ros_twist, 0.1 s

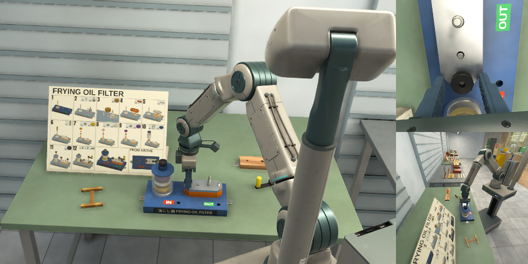R 599 61 84, -1 -1 -100, -92 39 0, 43. Base. Camera -513 563 1060, 76 -36 -54, -41 -91 4

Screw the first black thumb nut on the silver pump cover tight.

twist: {linear: {x: 0.000, y: 0.000, z: 0.000}, angular: {x: 0.00, y: 0.00, z: 0.00}}
gripper: {position: 0.020}
cmd_vel: {linear: {x: 0.000, y: 0.000}, angular: {z: 0.00}}
